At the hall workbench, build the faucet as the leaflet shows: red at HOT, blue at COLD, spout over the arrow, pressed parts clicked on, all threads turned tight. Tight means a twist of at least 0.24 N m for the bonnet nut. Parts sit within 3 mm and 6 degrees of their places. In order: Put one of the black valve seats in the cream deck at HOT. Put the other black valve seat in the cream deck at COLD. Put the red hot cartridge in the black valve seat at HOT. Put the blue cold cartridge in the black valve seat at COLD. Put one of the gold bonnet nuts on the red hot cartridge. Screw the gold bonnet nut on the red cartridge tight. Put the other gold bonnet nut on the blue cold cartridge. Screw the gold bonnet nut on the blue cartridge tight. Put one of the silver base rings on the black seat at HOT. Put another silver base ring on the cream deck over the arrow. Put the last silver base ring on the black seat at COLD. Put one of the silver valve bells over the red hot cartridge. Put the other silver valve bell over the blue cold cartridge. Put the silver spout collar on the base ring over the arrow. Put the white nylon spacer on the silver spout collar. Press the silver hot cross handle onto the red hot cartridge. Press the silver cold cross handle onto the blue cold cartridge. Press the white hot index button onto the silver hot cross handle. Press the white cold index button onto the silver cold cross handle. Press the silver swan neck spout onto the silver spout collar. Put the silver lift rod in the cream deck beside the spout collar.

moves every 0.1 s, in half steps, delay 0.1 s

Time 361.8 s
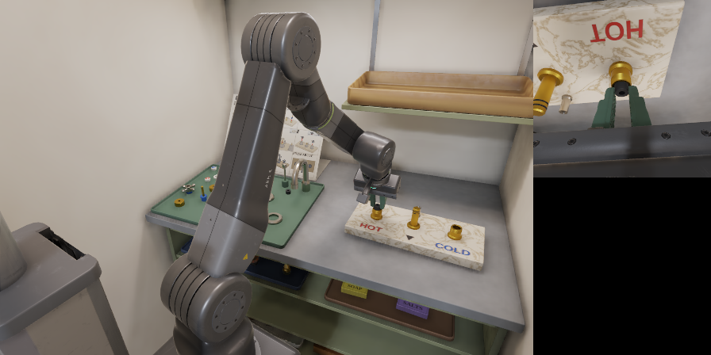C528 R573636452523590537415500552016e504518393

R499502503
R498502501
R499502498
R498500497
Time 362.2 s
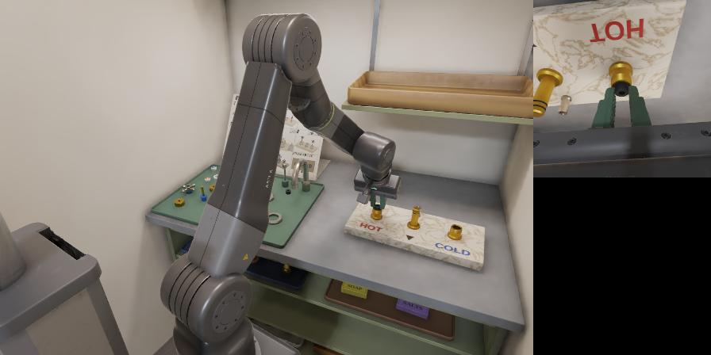C528 R573637452523590537415500552016e505518394

hold
hold
R499498498500500500511
hold
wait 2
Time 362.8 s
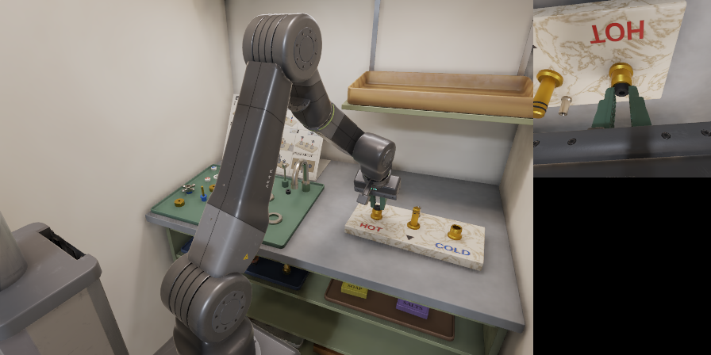C528 R573637452523590537415500552016e505518394

hold
hold
hold
hold
R496478498497500502500
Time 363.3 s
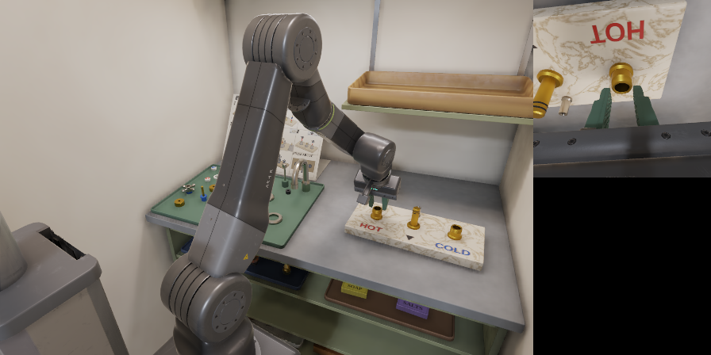C528 R573637452523590537415500552027e505518394

R496456498492500506500
R497444495482498510500
R495442493474500515500
R494438492471500518500
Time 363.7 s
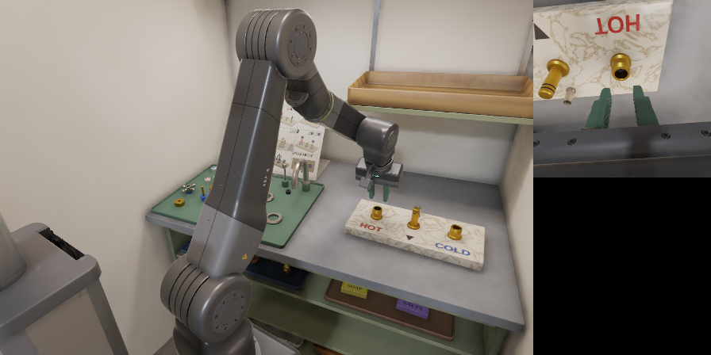C528 R572626451516595526414500552027e502516392

R491436494469500519500
R480438502469504519500
R464446515473510517500
R442464535482520512500
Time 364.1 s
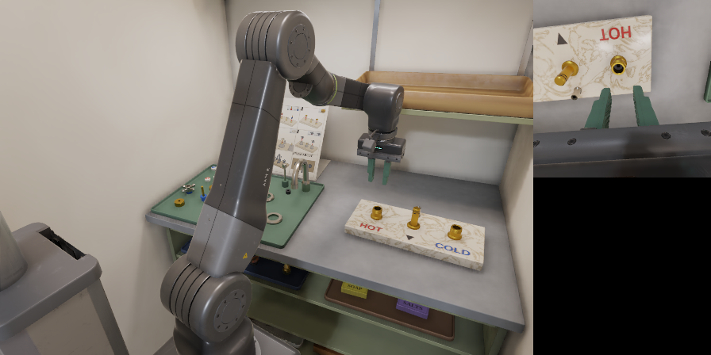C528 R568613452503600504416500555027e502518395

R424482555492526506500
R415494563497528502500
R415498563498530501500
R416500565500530500500
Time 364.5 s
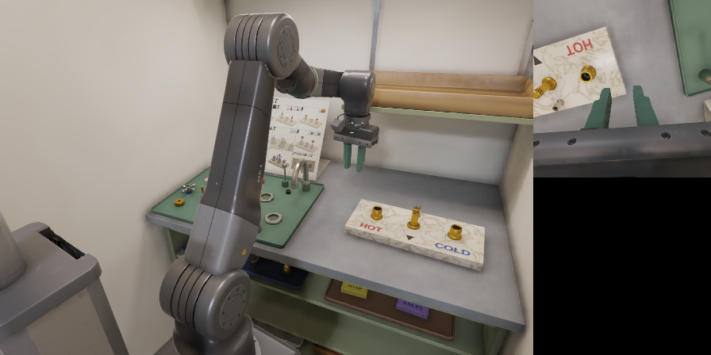C528 R551611465500600499430501571027e495518400

R416500565503530501500
R416498565503530501500
R418498564501530502500
R418500564500530500500
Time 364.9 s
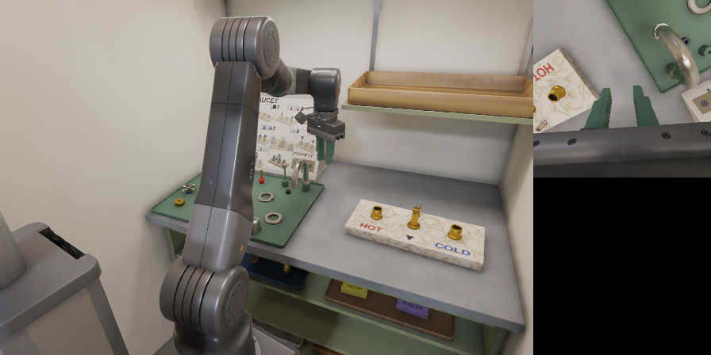C528 R533611480500600500448500585027e488520406

R418500564500528500500
R416500565503528501500
R421504562503528498500
R436526551505524489500
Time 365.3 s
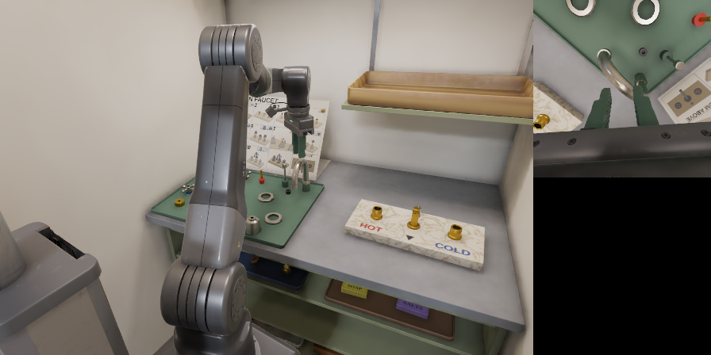C528 R516612495501600500467500595027e481523414

R455550541507518478500
R481564522508510470500
R500570507511504466500
R509572499511500466500
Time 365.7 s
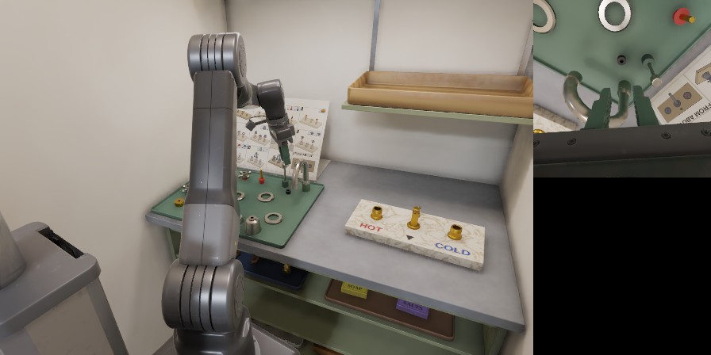C528 R510625501522597505476501597027e474526419

R509566499511500466500
R506554498508500473500
R503538498506498481500
R503518498
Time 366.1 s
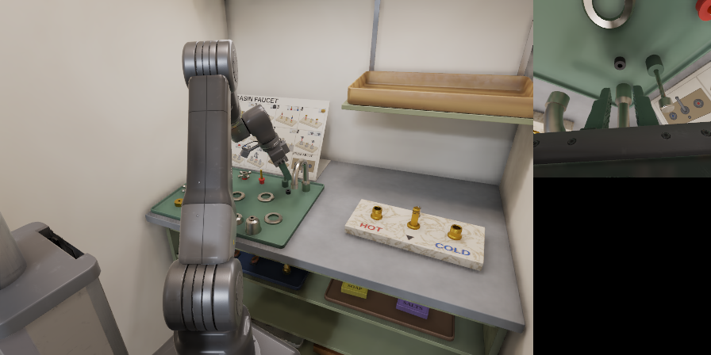C528 R511637501541591510476500597027e470530424

hold
hold
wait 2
R502498496
R504498495
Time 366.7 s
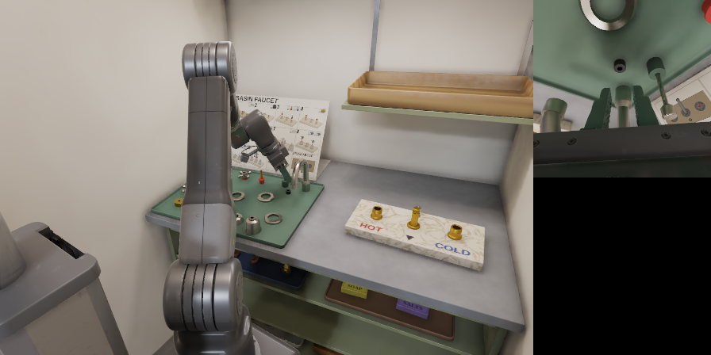C528 R511638501542590511476500597027e470530424

hold
hold
hold
R501512497
R501526497
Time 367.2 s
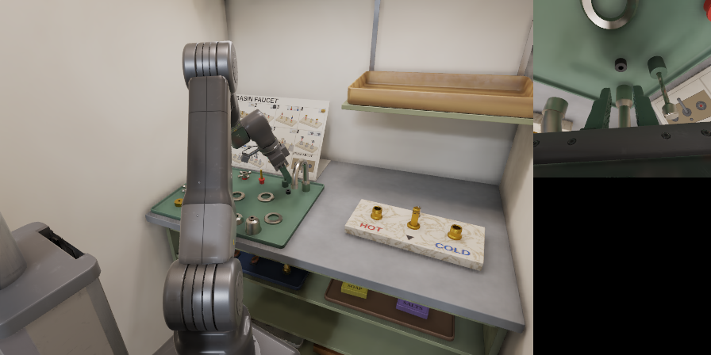C528 R512638501542590511476500597027e470530424

R501536497
R501538497502500499500
R502534496
R501526497
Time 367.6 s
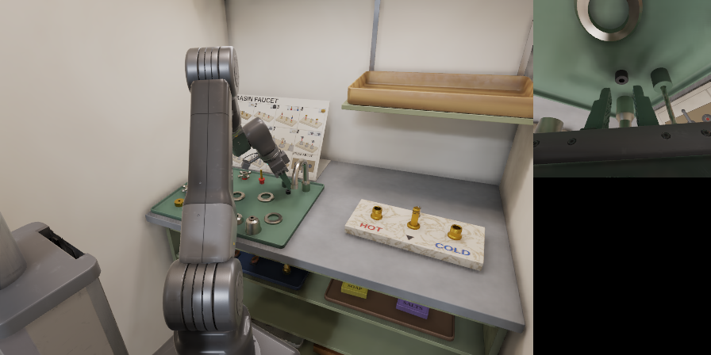C528 R512646501542590511476500597027e471534428

R501514497500500500500
hold
hold
R501496497500500500484
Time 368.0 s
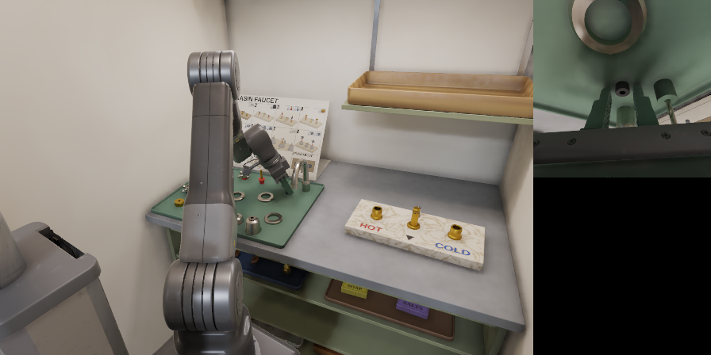C528 R512649501543590511476500597027e471535429

hold
hold
hold
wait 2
R501478497
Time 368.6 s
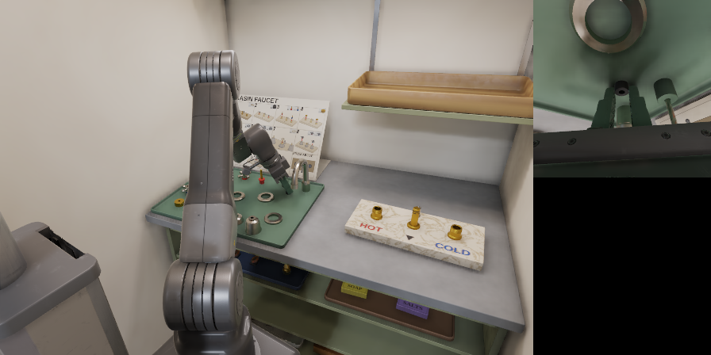C528 R512649501543590510476500597017e471535429

R499452498499500503500
R496424498496500512500
R495408496495502521500
R495402496493502529500
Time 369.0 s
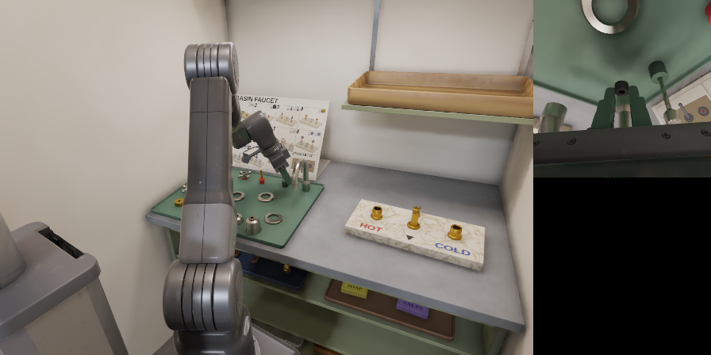C528 R511635501535593509476500597017e471528422

R492404496491500533500
R494404495491498536500
R500406490491498536500
R525422473492494530500
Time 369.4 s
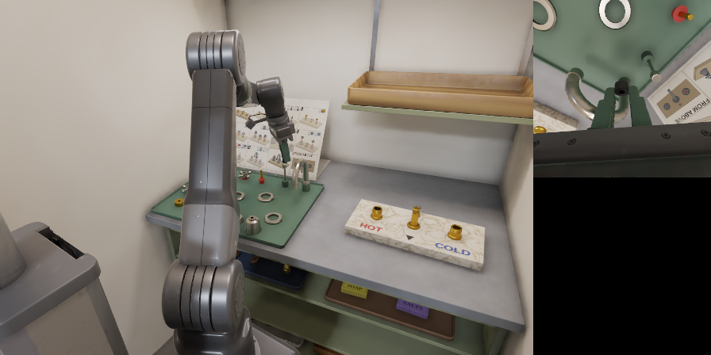C528 R510614500510599503475500597017e476524416

R551442455493488522500
R572468443495484511500
R583488438499484503500
R585498437500484500500
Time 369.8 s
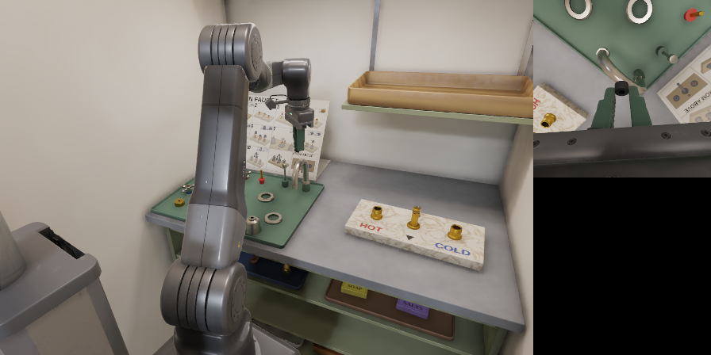C528 R524606489500600500465500594017e484521409

R587498435499482498500
R587498435499482498500
R585498437500482500500
R585500437500482500500
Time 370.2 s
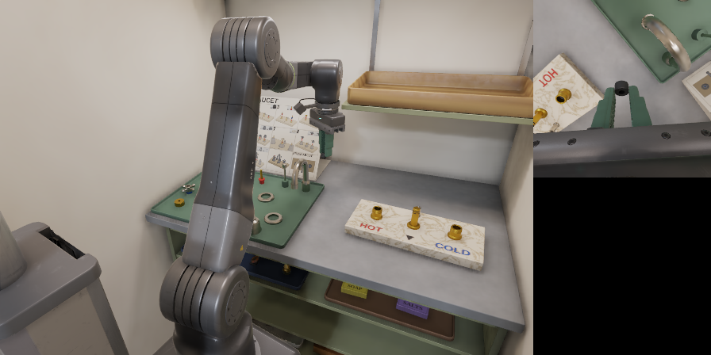C528 R543606475499600500453500588017e492519404

R585500437499482498500
R585498437499482498500
R585498437500482500500
R585498437500482500500
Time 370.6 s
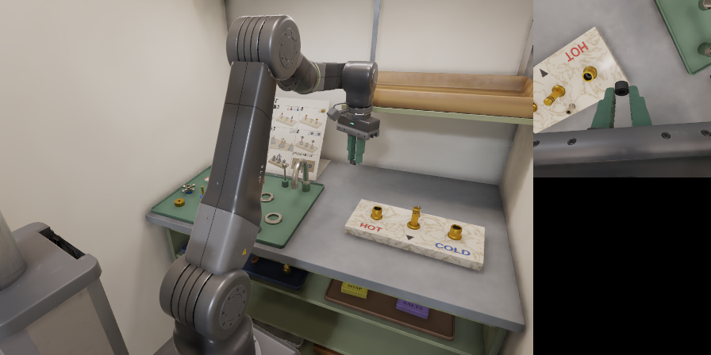C528 R562606461499600500441500581017e500519399

R585500437499482498500
R585500437501482497500
R585498437502482499500
R583498438500482500500
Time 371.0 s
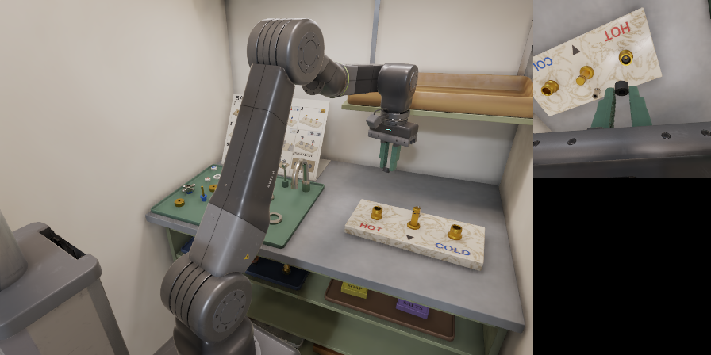C528 R581606448500600501430499572017e509521395

R583498438499482498500
R583498438499482498500
R583498438500482500500
R583502438502482499500
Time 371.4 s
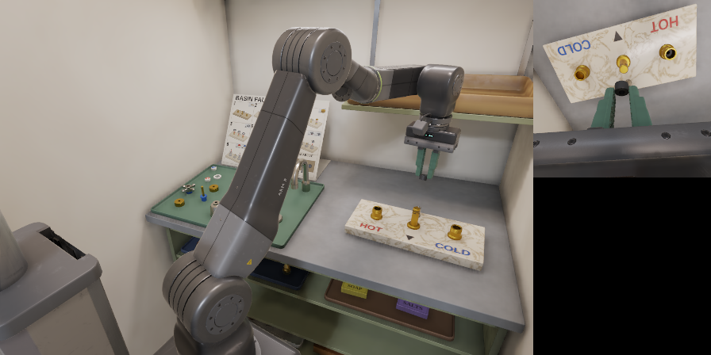C528 R600606434500600500421499561017e520525393

R581508442502484496500
R568526453512486489500
R548550472521490485500
R524560489528496481500
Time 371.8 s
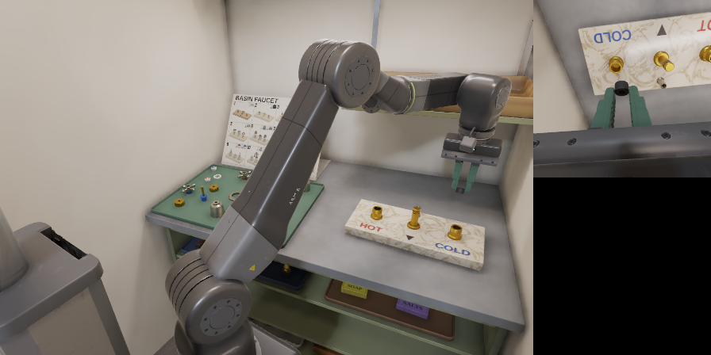C528 R615612424505599509415499552017e528528388

R509566503530498480500
R501564509532500480500
R501564509531500481500
R501554504523500487500
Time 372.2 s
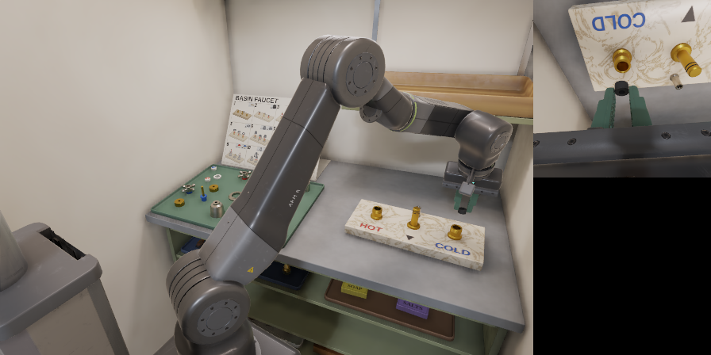C528 R617627425519593531414500552017e527527384

R498540501514500493500
R498522501507500495500
hold
hold
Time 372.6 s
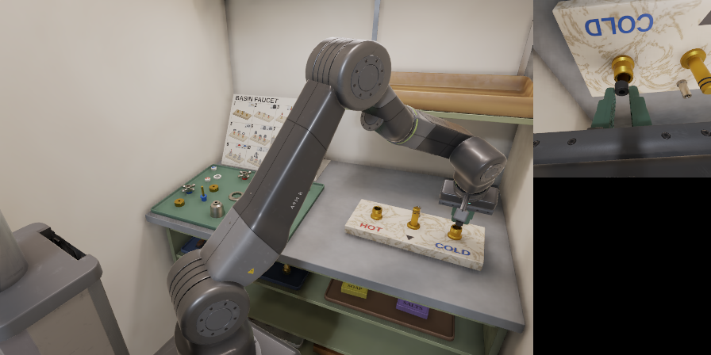C528 R617633425523590537414500552017e529528383

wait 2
R496498501
R494498502
R494498502
hold
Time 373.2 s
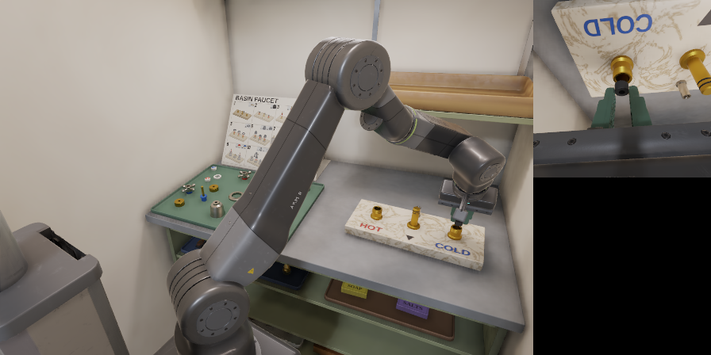C528 R617633426523590537414500552017e529527383

hold
R497508499
R496516501
R497512502
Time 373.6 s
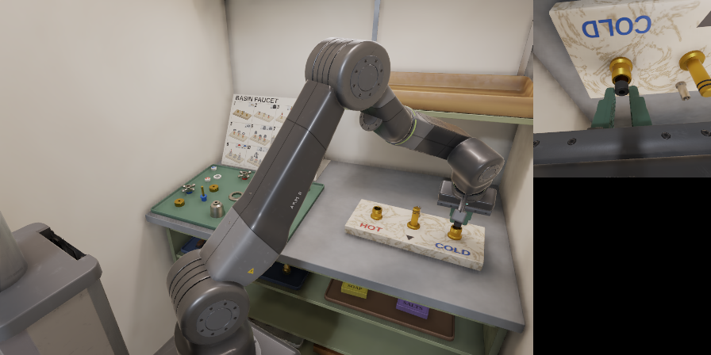C528 R616635426523590537414500552017e529528384

R498502501
R497500499
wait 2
R496498498
R498500497
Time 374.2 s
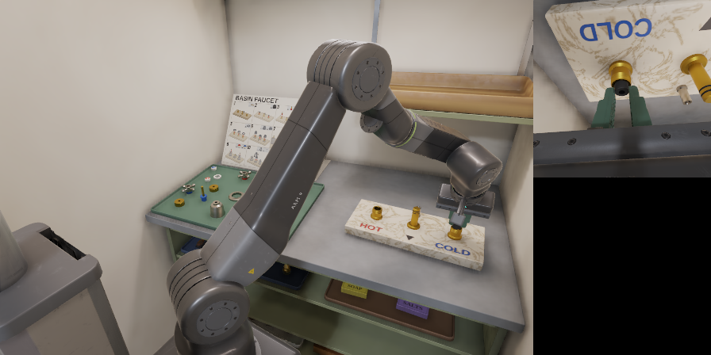C528 R616636426523590537414500552017e530528384

R499500498
R501500502
R499500503
R497502502
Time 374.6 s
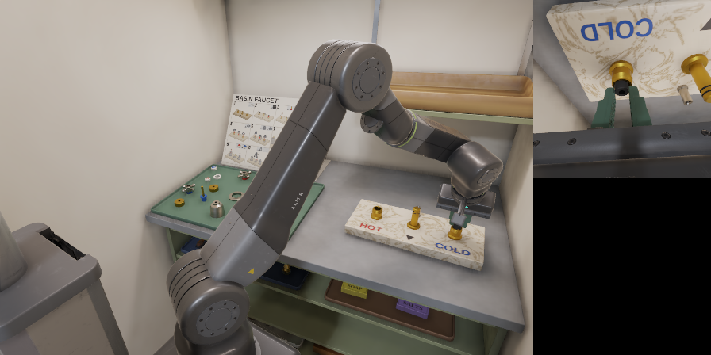C528 R617636426523590537414500552017e530529384

R496502501
R496500498
hold
hold
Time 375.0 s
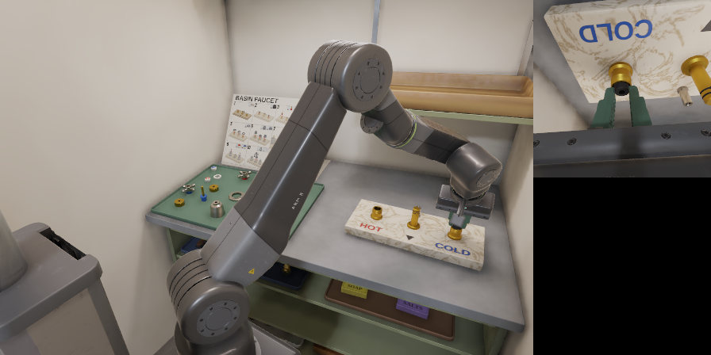C528 R616637426523590537414500552017e530529384

hold
R497498499500500500510
hold
hold
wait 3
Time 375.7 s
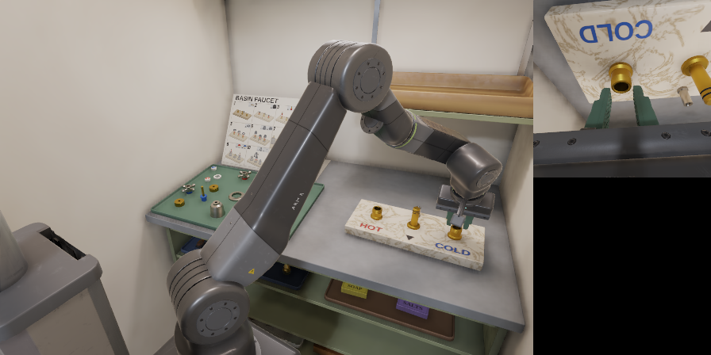C528 R616637426523590537414500551027e530529384

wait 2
R491476504
R479456512498500501500
R456440531497500502500
R436438544495500503500
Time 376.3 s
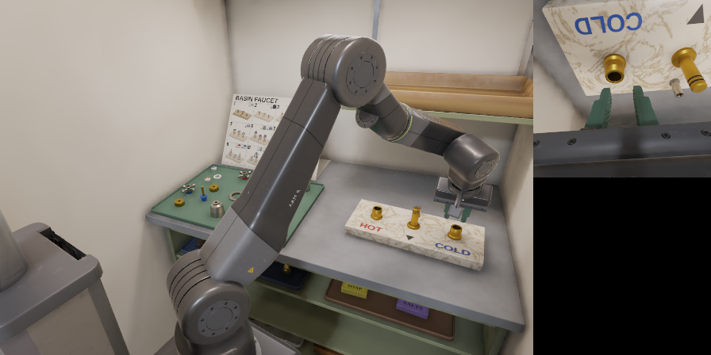C528 R612629429522591536414500552027e524525384

R426434551494500502500
R424434552492500503500
R424436552493500505500
R425438554493500505500
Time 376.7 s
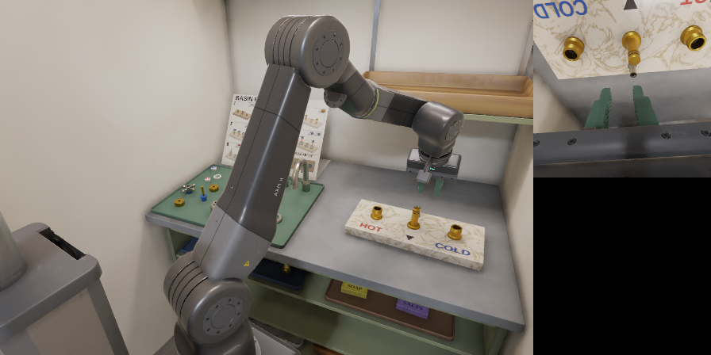C528 R596615441520593532414501552027e510518386

R422442556493500505500
R419448558493500505495
R416456558493500505500
R414462559493500505500
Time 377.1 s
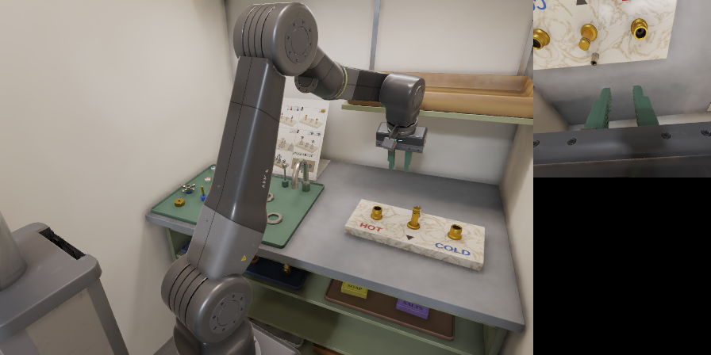C528 R579604454517595526415501552026e499514387

R414470562493500505500
R412478563493500505500
R411486564493500505500
R409490562493498505500
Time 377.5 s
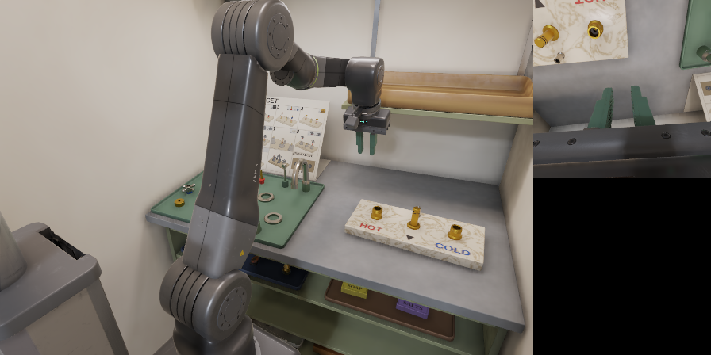C528 R560599468514597521415501552022e492513391

R409496562493498507500
R409500562495500506500
R411508564493500505500
R409514562493500505500
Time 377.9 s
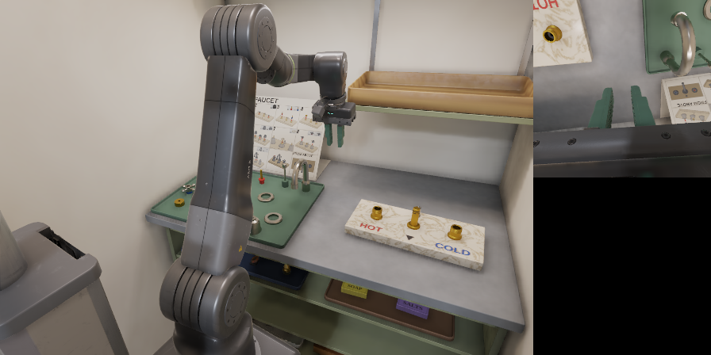C528 R541599482510598516414501552022e486515398

R411520561492500506500
R413526560493500505500
R416534561493500505500
R418540557493500505500
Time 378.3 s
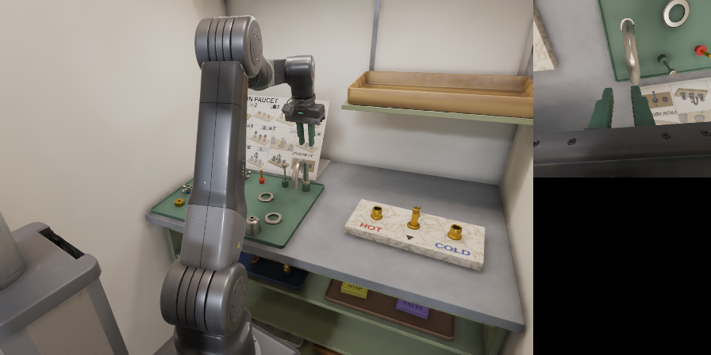C528 R522605496507599510415501552022e481520410

R419546556495500506500
R421550554495500506500
R425556554493500505500
R427560553495500503500
